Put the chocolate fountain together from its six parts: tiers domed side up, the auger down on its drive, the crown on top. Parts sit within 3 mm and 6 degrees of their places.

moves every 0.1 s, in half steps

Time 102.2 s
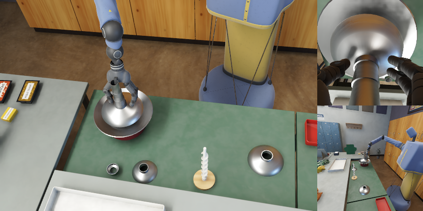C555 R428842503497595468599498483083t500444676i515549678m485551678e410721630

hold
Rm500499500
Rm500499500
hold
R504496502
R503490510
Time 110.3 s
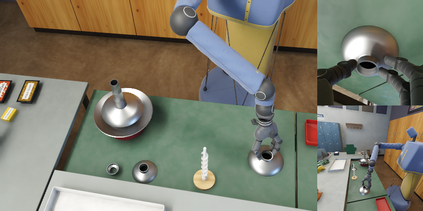C555 R592878441511594469588506548049t500461676i515537676m485528678e508750531

Rt500529491i500477496m500476492
Rt500529491i500485498m500474491
Rt500529491i500492500m500472490
Ri500495501m500471490
hold
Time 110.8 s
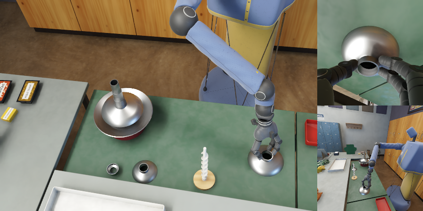C555 R592878441511594469588506548043t500463676i515528674m485528678e508750531

R500498500
R497486502
R484470508m500469488
R463454515497502502500
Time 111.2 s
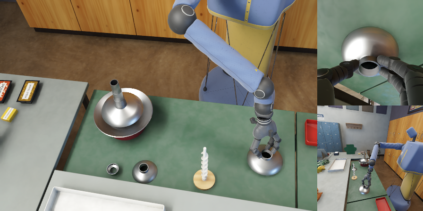C555 R590874442510594468588507548040t500465675i515524675m485531679e506748532

R440442524498504501500i500499500m500465486
R424436529500506500500e430450528
R415436533500506500500
R410438533500508500500
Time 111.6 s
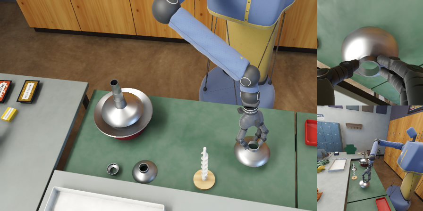C555 R573861448509594467590507544040t500465675i515524675m485531679e491737538

R410440533502508499500
R408438534502508499500e423454546
R409438536502510499500
R413436534503510501500
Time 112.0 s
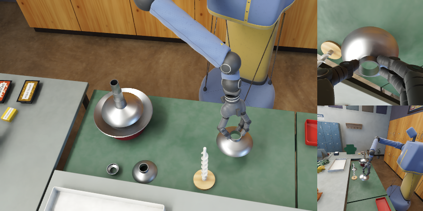C555 R553849455507594466593506537040t500465675i515524675m485531679e474727548

R412436532503510501500i500500501
R412436532502510499500e437460554
R411436535502512499500e437458559
R413434534503512501500e442462558
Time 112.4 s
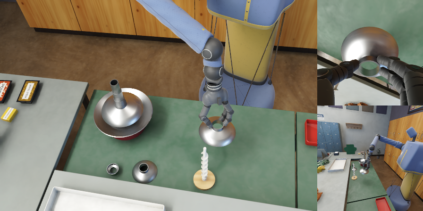C555 R534835462505594467595505530040t500465675i515524676m485531679e459718560

R415436533503510501500e443466560
R413436534502510499500e445466563
R415434533502512499500e449466566
R415434533502512499500e453470566
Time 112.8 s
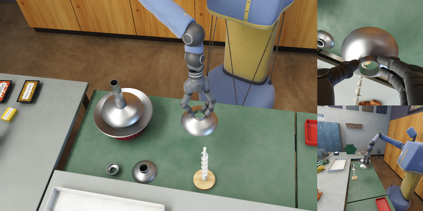C555 R515822469503594467597504522040t500465675i515524676m485531679e447710575

R416432532501512502500e456472563
R415432533501512502500e457470568
R415434533502512499500t500525492i500501500m500464485e460472569
R413436534502510499500
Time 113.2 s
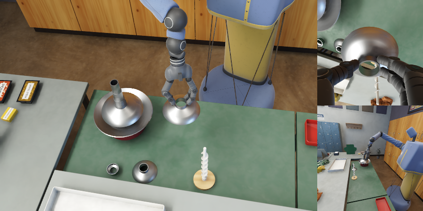C555 R496809476501594467599503514040t500465675i515524676m485531679e437703590

R414436535502510499500
R414436535501512502500
R411440535501512502500e472480566
R411442535501510502500e474480565
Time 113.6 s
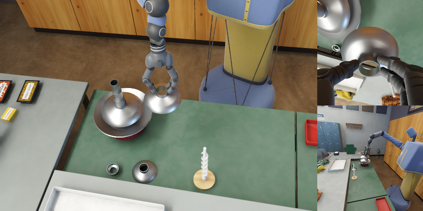C555 R476796484499595468600503506040t500465675i515524676m485531679e430698605

R408444537502510499500e472486566
R408448537502510499500e474492562
R403456537500510500500e474498562
R404462539500510500500e474502562
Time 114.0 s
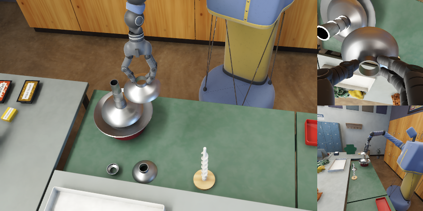C555 R456786492498595468600502499040t500465675i515524676m485531679e424696620

R401474541501510502500e475508559
R399486542501508502500e475514555
R403504540501506502500e473522551
R414524535500506500500e475528543
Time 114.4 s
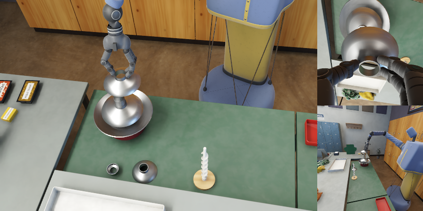C555 R434786500496595468600502494040t500465675i515524676m485531679e418698632

R435536527500506500500
R462540518i500502501m500463484
R485530509
R498518504
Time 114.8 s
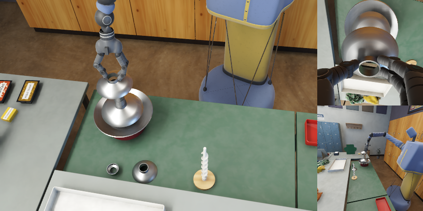C555 R426794503496595469600501492040t500465675i515525676m485531679e415703637

R503504501
hold
hold
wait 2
R507496500
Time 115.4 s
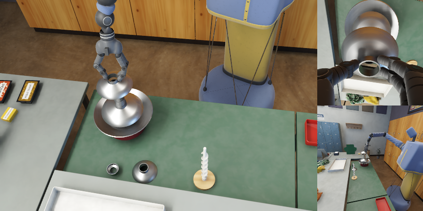C555 R426795503496595469600502491040t500465675i515525676m485531679e414704637

hold
hold
hold
R502510503
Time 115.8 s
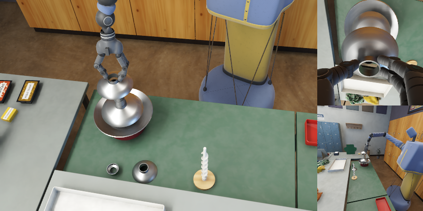C555 R427795503496595468600502492040t500465675i515525676m485531679e414704637

R500526504497500499500
R500548507495500499500
R500558507493500500500e481538519
R501556506493500500500e483536517
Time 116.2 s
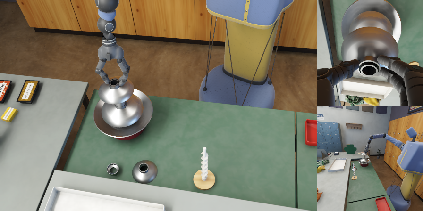C555 R426806504496594465600501491040t500465675i515525676m485531679e412710639

R505544504493500500500e487530513
R504526502e489526509
R504512502e493518504
hold
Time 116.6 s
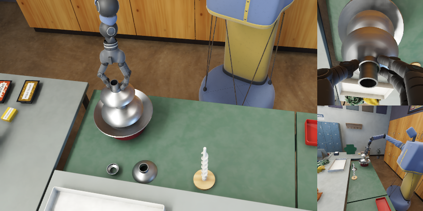C555 R426812504496593463600500491040t500465675i515525676m485531679e410714641

hold
hold
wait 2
R502500503
R502504503t500524492i500502501m500463483
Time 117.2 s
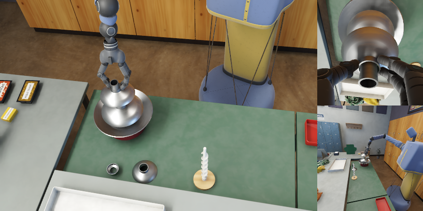C555 R426812505496593463600500491040t500465675i515525676m485531679e410714641

R503504501
R503502501
R503500498
R503500498
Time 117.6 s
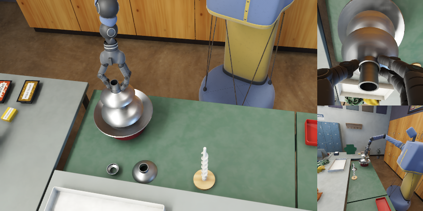C555 R426813504496593463600500491040t500465675i515526676m485531679e409715641

R503500498502500499500
R502504499504500500500
R502506499507500500500
R503506498509500499500
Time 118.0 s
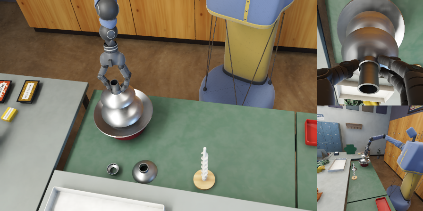C555 R426815504497594466600500491040t500465675i515526676m485531679e410715638

R503504498511500498500
R504506500512500500500
R503506501
R504508500
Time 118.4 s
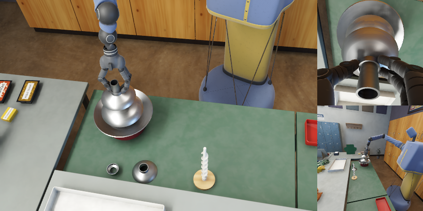C555 R426817504497596472600500491041t500465675i515526676m485531679e412714633

R503508501
R503508501
R503508501
R503506501
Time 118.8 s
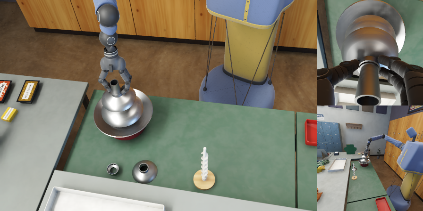C555 R426820504497596472600500491041t500465675i515526676m485531679e411715632

R503506501
R504508502e500504496
R504508502
R504508500
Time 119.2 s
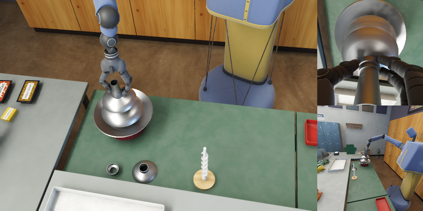C555 R426822504497596472600500491041t500465675i515526676m485531679e411715632

R503508501
R503508501
R502508503
R504508502
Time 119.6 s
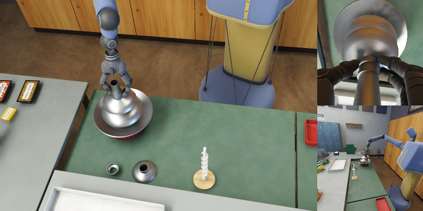C555 R426825504497596472600500491041t500465675i515526676m485531679e411717631

R503508501
R503508501
R503504501
Ri500501501m500462483
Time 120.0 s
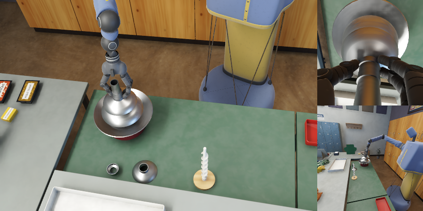C555 R426827504497596472600500491041t500465675i515526676m485531679e411718631

hold
hold
R503498501t500517496m500473491
Rt500505499i500501500m500491498
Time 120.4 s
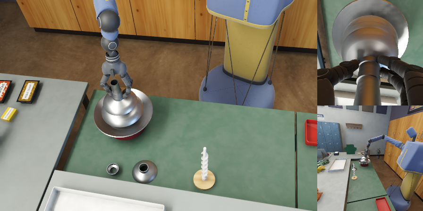C555 R426827504497596473600500491041t500465675i515526677m485531679e411718631

Rt500499500m500501500
Rt500498500i500503500m500502500
Rt500497500i500504500m500503500
Rt500496500i500507500m500504499
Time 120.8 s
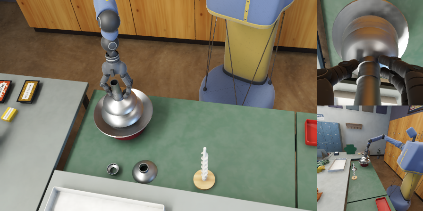C555 R426827504497596472600500491046t500463676i515528676m485534679e411718631

Rt500491500i500515501m500510499
Rt500494500m500508499
Rt500498501i500508501
Rm500501500
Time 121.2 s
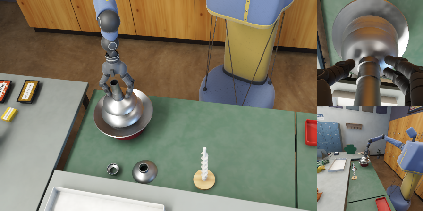C555 R426827504497596472600500491064t500456676i515541677m485543678e411718631

hold
hold
R504496502t500499500i500501500
R503486510t500496500i500504500m500503500
R507474519
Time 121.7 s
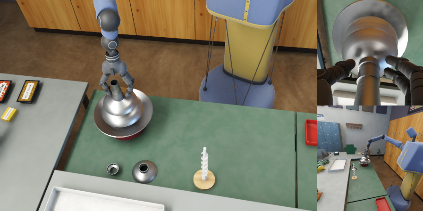C555 R426825505497596472600500491067t500455677i515544678m485544678e411718632

R520464530
R538464536e499484526
R565474531502500499500e503484512
R591486523e507488491
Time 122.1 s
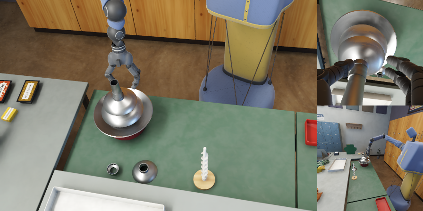C555 R436820512497596472600500491070t500453677i515545678m485545678e411714637

R605504507e509494469
R610514492503500501500
R598524469503500498500
R584534445503500498500
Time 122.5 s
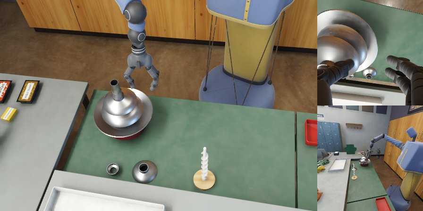C555 R457824508497597474600500491070t500453677i515545678m485545678e414713626

R559538423e534512401
R538540407502500499500e537518398
R519538400502500499500e538528400
R507540398502500499500e538534405
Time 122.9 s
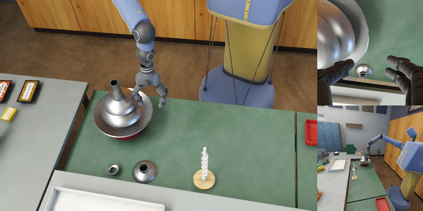C555 R464833488498597477600500491070t500453677i515545678m485545678e422716605

R498538396500502500500e541534410
R493538395500502500500e546538409
R488540398e546542414
R484542395501500502500
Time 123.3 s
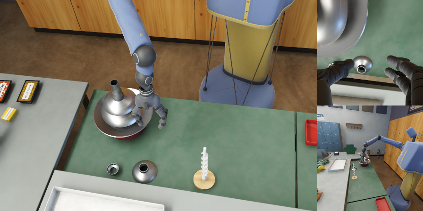C555 R462842466499598479600499490070t500453677i515545678m485545678e432723585

R480546400
R476548402
R469552409498500501500
R464556412e564562424
